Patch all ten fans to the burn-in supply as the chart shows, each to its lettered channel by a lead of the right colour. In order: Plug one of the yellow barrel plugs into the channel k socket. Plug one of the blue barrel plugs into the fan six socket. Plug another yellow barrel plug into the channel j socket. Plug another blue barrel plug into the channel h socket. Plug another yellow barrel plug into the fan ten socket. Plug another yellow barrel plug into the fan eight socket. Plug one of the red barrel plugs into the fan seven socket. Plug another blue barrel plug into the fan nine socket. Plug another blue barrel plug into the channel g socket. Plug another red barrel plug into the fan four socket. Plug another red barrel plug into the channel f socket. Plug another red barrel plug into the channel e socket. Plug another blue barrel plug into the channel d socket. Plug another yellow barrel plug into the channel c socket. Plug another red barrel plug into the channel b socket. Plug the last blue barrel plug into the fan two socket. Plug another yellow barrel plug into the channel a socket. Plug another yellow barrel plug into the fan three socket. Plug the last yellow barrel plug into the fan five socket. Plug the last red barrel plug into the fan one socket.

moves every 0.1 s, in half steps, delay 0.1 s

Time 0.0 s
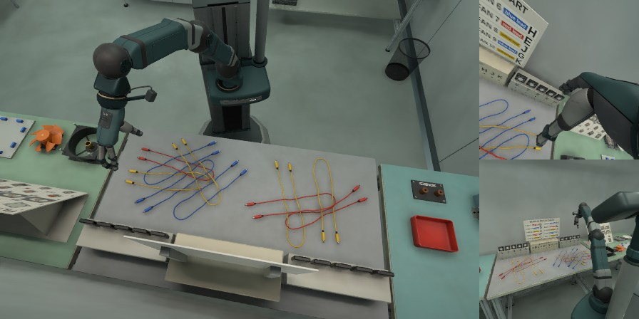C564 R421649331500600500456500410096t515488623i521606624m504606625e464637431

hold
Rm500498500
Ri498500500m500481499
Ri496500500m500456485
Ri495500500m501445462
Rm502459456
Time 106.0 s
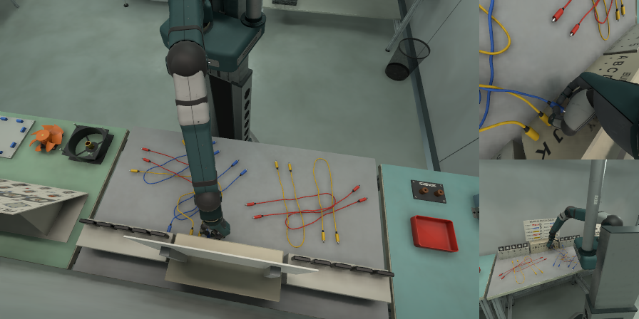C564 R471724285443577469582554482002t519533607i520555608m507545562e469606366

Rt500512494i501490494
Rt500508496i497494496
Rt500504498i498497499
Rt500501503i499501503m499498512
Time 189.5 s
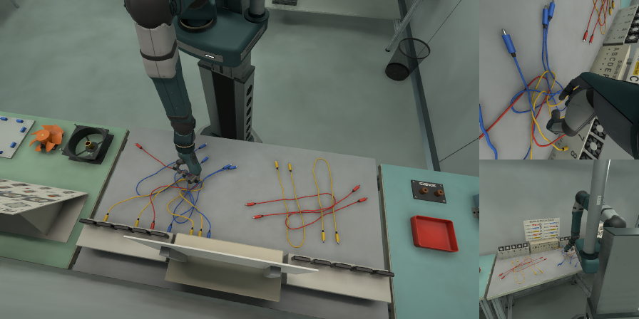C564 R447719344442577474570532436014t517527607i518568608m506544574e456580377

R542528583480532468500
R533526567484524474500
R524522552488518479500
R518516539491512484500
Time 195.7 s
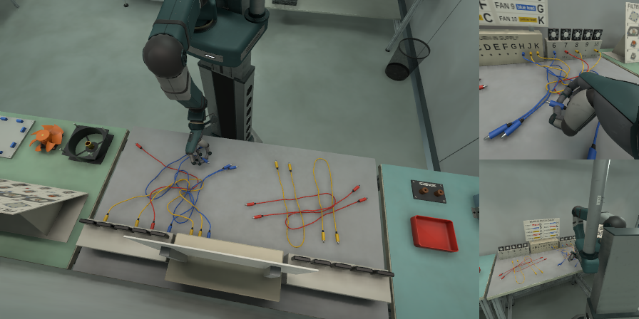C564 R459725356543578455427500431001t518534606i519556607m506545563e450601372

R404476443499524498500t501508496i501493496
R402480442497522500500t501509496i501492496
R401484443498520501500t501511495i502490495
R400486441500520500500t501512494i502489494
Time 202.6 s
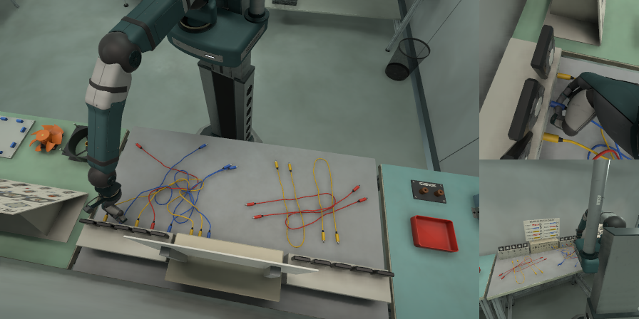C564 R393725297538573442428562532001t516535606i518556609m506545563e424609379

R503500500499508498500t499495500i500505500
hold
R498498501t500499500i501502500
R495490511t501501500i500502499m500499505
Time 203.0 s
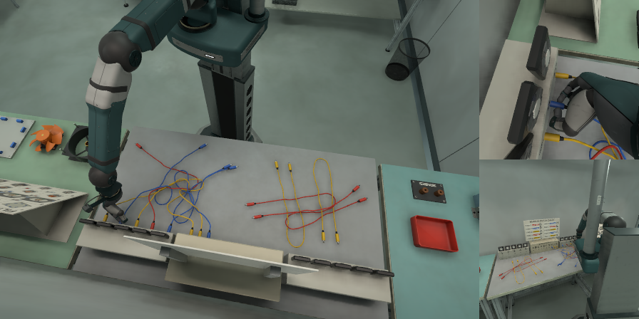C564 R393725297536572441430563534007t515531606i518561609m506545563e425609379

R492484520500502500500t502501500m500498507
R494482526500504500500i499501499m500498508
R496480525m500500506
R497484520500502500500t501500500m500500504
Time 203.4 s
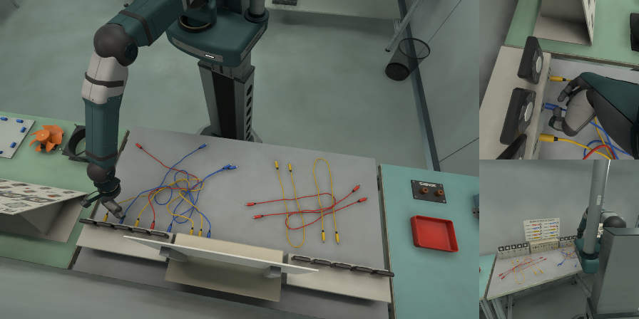C564 R392722301535572440431563535006t517532606i518562608m506543569e424604380

R498490511
R499494506m500500502
hold
hold
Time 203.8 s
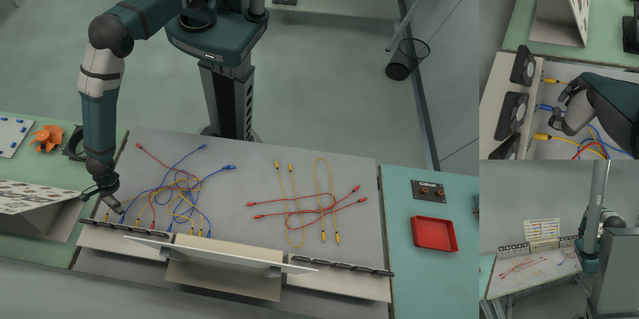C564 R391719304534572440431563536006t517532606i518563608m506543574e423599381

hold
R507498510500492503500
R517496520500482507500t500494501i499505500
R527492535501470512500
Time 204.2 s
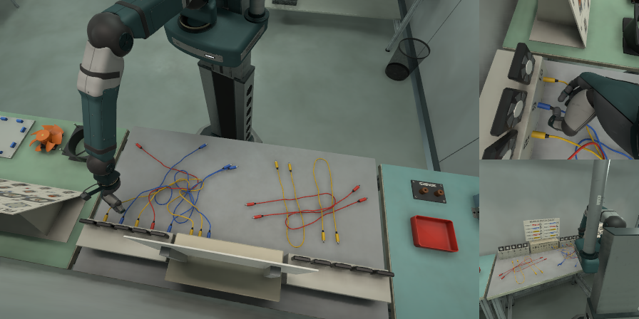C564 R393719306537573442427561531008t517531607i518564608m506543574e423597381

R539490548502458516500
R551490562501444522500t500499499
R562490574500434527500t500500499
R569490581500428532500
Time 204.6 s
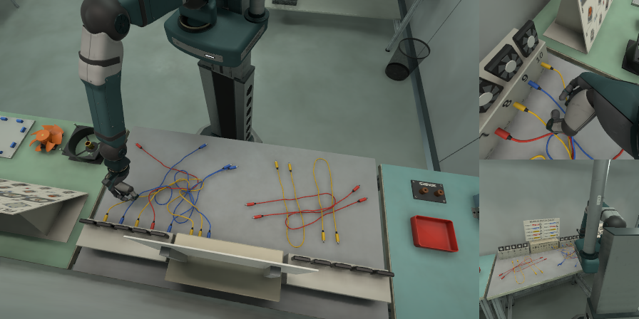C564 R403717320544579458412548499014t517526606i517568608m506543574e426586384

R576494586503422535500
R577498585504422537500
R579502584504422537500
R579506584503422539500
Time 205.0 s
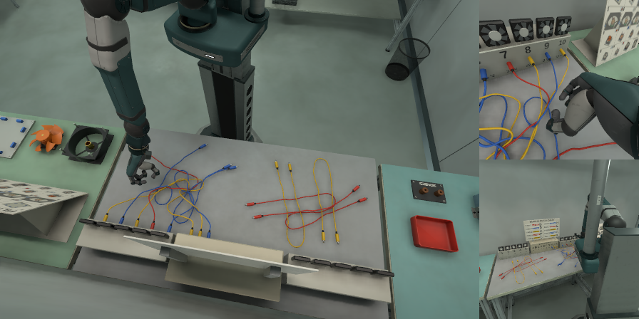C564 R419717340537592485418524448014t517526606i517568608m506543574e430577385

R579510584502422540500
R580514583503422542500
R579518581503424542500
R578520579502424540500
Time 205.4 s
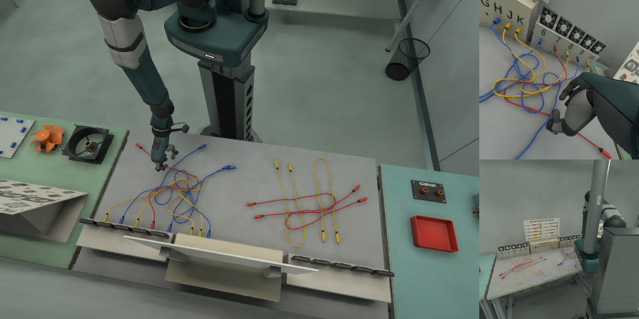C564 R434719359510600500456504410014t517526606i517568608m506543574e437578382

R575522579500426542500
R568524572500432539500
R559524563500440534500
R549520551498450528500
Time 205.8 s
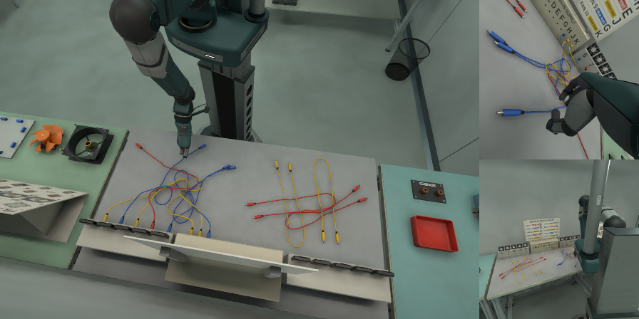C564 R447724375480598498506499400014t517526606i517568608m506543574e446589376

R537516542498460521500
R529514534497470517500
R522510524498478511500
R515508514499484508500
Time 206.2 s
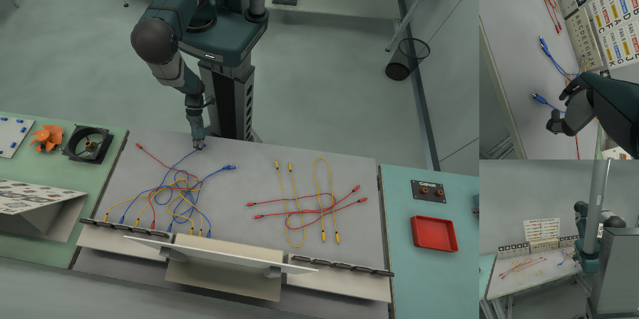C564 R453727382468594489530500405014t517526606i517568608m506543574e453598372

R509506509499490506500
R503502505
hold
hold
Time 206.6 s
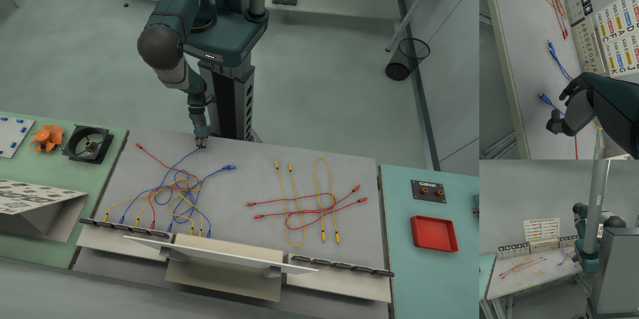C564 R454727383466593488535500406014t517526606i517568608m506543574e454600372

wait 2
R505512494500498500500
R511526488
R511534488500498497500
R507534490
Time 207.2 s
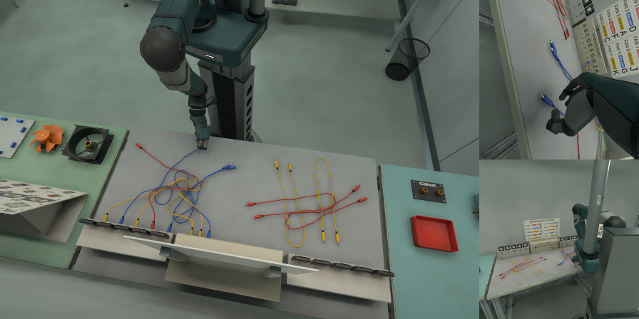C564 R455731381467594487536500407014t517526606i517568608m506543574e456604371

R504526495
R502518499t500505500i501495500
hold
Ri500495500
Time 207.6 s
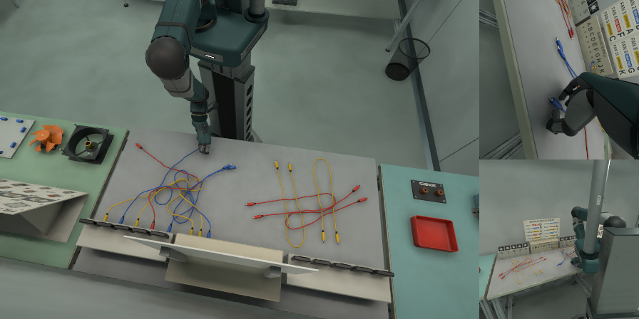C564 R456736380468594487536500407011t517528606i518566608m506543574e457608371

Ri500495500
R500502500t500501500i500495500
Rt500502500i500495500
Rt500503500i500496500
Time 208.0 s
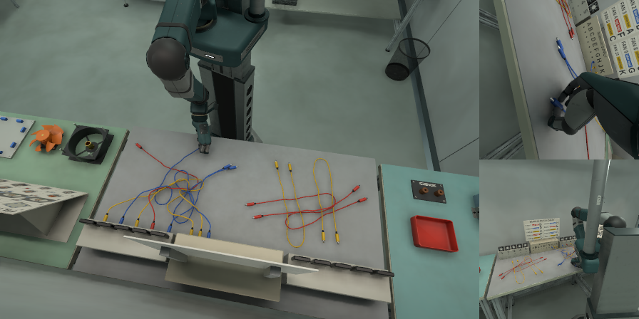C564 R456736380468594487536500407005t517532606i518560607m506543574e457608371

Rt500503500i500496501
Rt500499500i500499500
Rt500501499i500498499m500500498
Rm500500497
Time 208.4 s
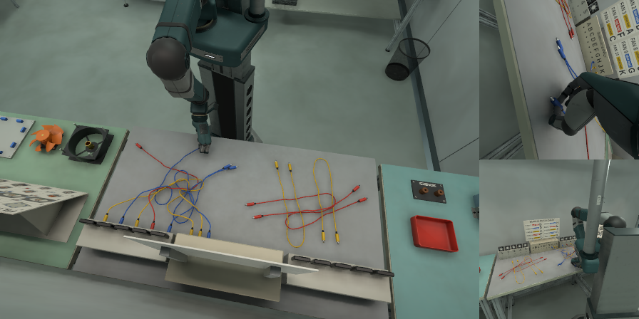C564 R456736380468594487536500407002t517533607i518557608m506543574e457607371

R501502502502504496500t501503499i501497499m500500497
R501500502503512490500m500500497
R504500502505522482500m500500497
R504500502505530477500t500502499i500498499m500500497
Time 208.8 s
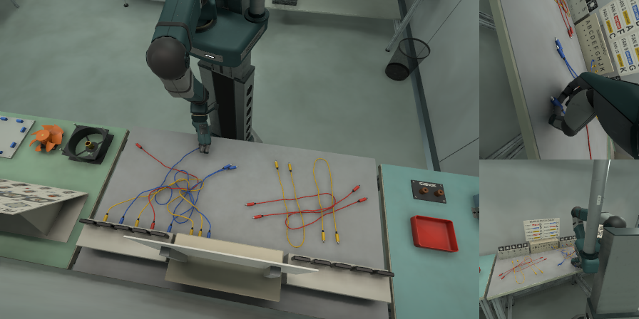C564 R457736381472596491530499405002t518534606i519557607m507543570e456606371

R506500501505536472500
R507502503505540469500
R508502501504542468500
R507500500499544467500
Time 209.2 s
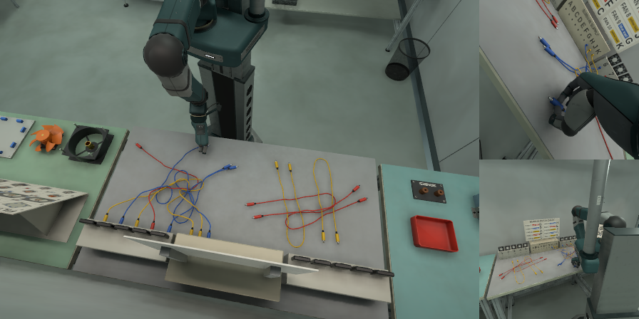C564 R459737381492600499502500400001t518534606i519557607m507543568e455605371

R507500500494544467500
R507502500494544467500
R507502500491542467500
R509502499487540468500
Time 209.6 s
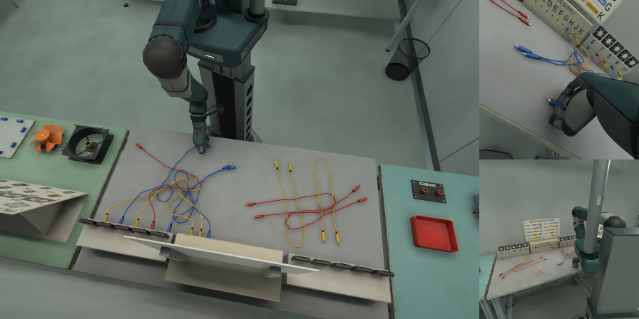C564 R462737381517598494469500405001t518534606i519557607m507543568e455608371

R509502499484538467500
R506502498481538467500
R504502499480532472500
R503502498481524477500
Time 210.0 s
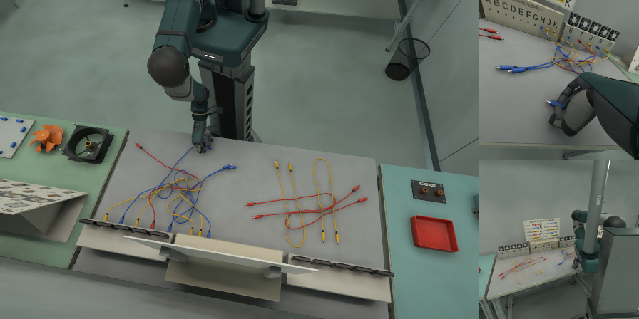C564 R464737380534591478446500416001t518534606i519557607m507543568e455615371

R503502498485518482500i500497499m500501499
R502502499490514485500
R500502500493508490500
R500502500495504493500t500501500i500498500
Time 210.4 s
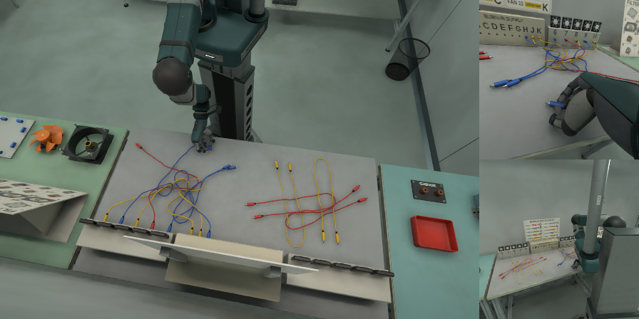C564 R465737379543582463434500425001t518534606i519557607m507544567e456623371

R500502500498502497500i500498499
Rt500502499i500497499
hold
Rm500500499
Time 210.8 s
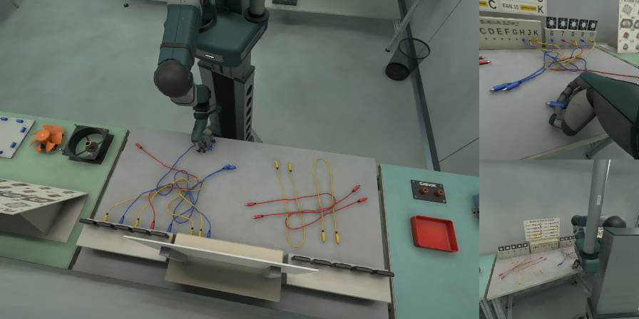C564 R465736379544580460432500426001t518534606i519557607m507544567e456624371

hold
hold
hold
hold
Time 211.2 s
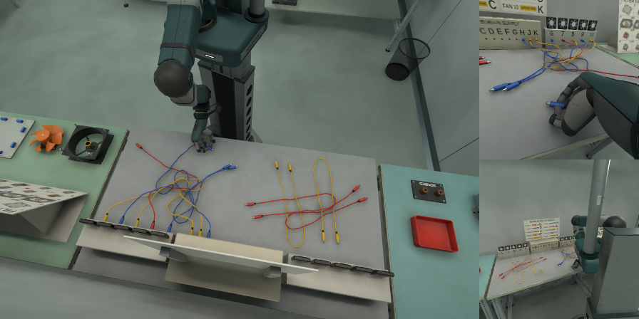C564 R465736379544580460432500426001t518534606i519557607m507544566e456624371

hold
hold
hold
hold
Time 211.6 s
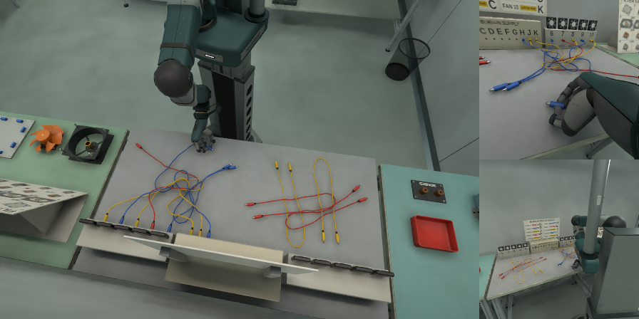C564 R465736379544580460432500426001t518534606i519557607m507544566e456624371

hold
hold
R500498500t501505498i501494497
R500486500t501510495i502490494
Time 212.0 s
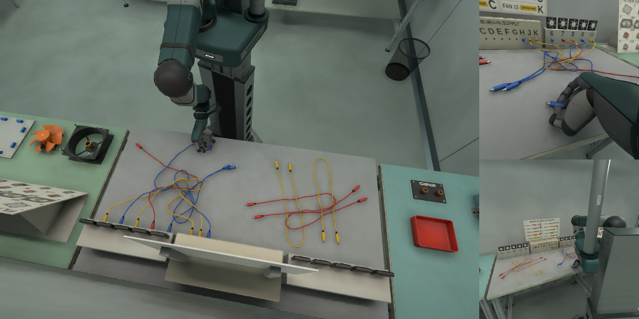C564 R465736379544580460432500426001t518534606i519556607m507544566e456624371

R501470494t501512494i502489493m500500499
R510458473500496500500t501508496i502492496m500500497
R523456449499492498500t500506498i500494497
R536462423499488498500t501506497m500501498
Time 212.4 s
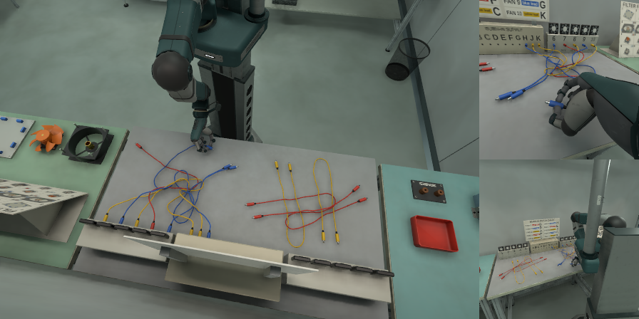C564 R468728373546580461435500424001t518534606i520556608m507544564e459613371

R545470404499486498500
R548478398499486498500t501507497i501493496
R549484397499488498500t501508496i502492495
R551488395498490497500t501510495i502491494
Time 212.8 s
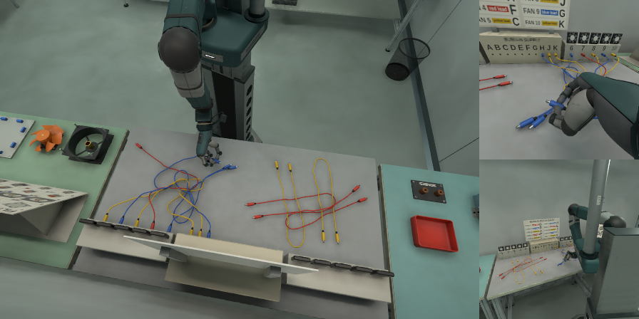C564 R477724355550579464441500419001t518535606i519556607m507545563e465601371

R550490394498492497500t501511494i502489493
R548492395499492498500t501512493i502488492
R548494395499492498500t501514492i501487491
R548496395499494498500
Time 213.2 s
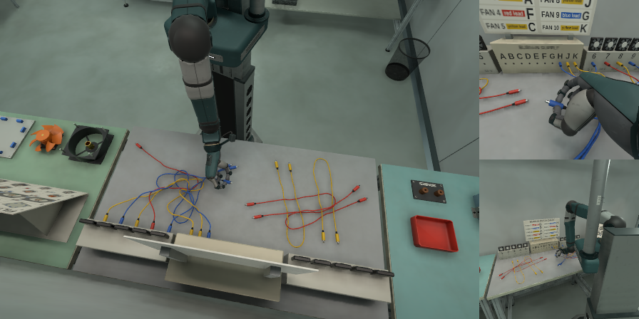C564 R489722329554578467447500415001t518535606i520556608m507545563e474595373

R547500396498496497500
R547504396498496497500
R547508396499496498500
R544512400499498498500
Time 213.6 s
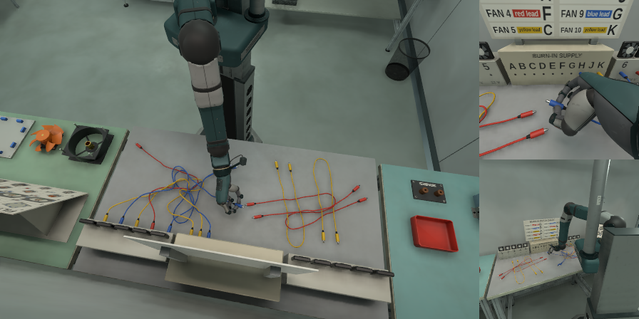C564 R500723306556576468450501413001t518535606i520556608m507545563e478600373

R537514407501502492500
R517510441511516480500
R495504476520532466500
R483500493527544459500
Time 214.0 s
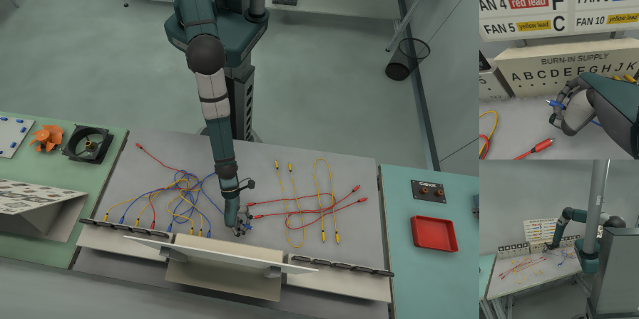C564 R506725292563570467442516420001t518535606i520556608m507545563e479607373

R482498498530548456500
R484498499532550458500
R484498499531552461500
R486498500529552462500
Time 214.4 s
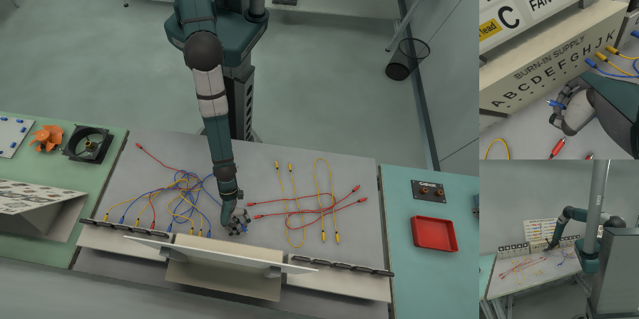C564 R503724291570557457428552453001t518535606i520556608m507545563e479604373

R487496499529554465500
R488496501529554468500
R490496500528554470500t502514493i501486491
R492496499523546477500
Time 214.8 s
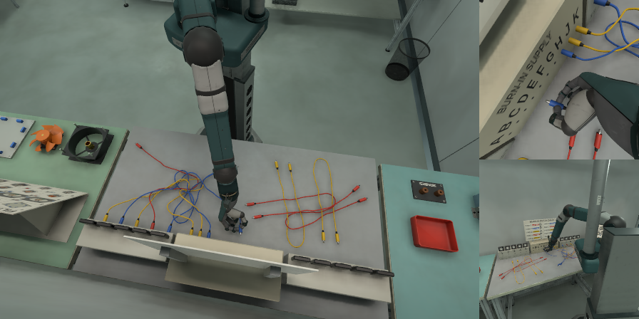C564 R500723291562551441434575496001t518535606i520556608m507545563e479602373

R493498497519538482500
R493506490514528488500t502512494i501488492m500500499
R495512482507518493500t502507496i501491494
R495512482503508498500t502505498i500493496
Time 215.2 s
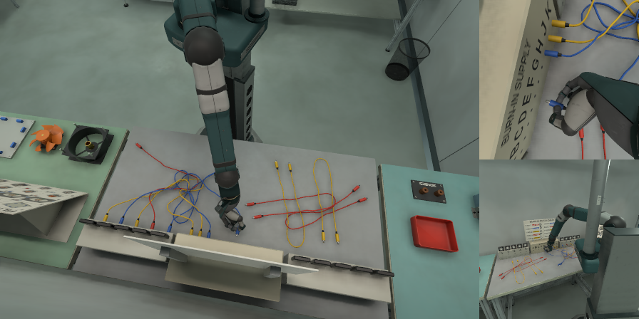C564 R499724289554552433443581516001t518535606i521556608m507545563e479602373

R495510486i499493495
R497504492500502500500i500494496
R499502498
R500500500500500500500
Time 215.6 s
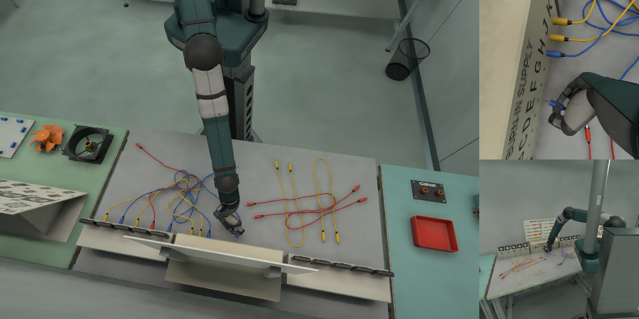C564 R498726287553552433444581519001t519535606i519556607m507545562e479606372

hold
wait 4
R499498496500494503500
R496496491497488507500
R495498489497486507500
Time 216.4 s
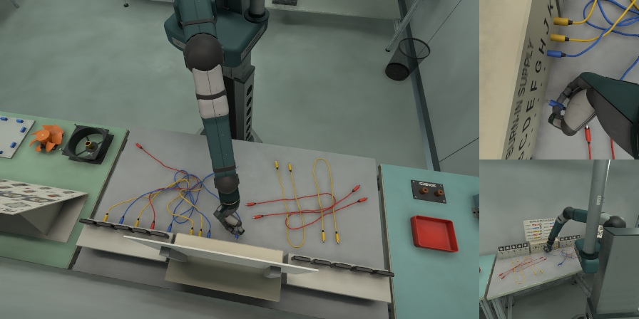C564 R498725286553552434443580518001t519535606i519556607m507545562e479607372

R496498491497486507500
R497498490498490504500
R496498488
R496500488500500500500
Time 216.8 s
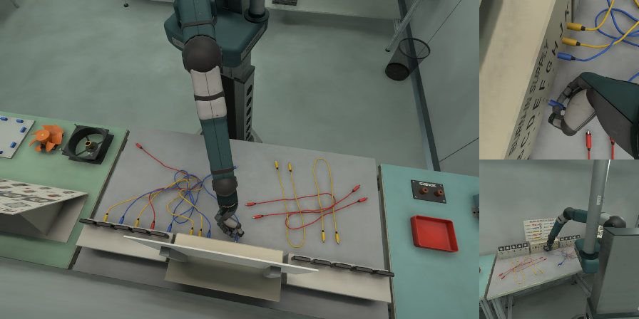C564 R498725284557554438438578510001t519535606i519556607m507545562e477608372

R496500488
R497498490t499505498
R498496487t500507497i502492495
Rt501508496i502491494
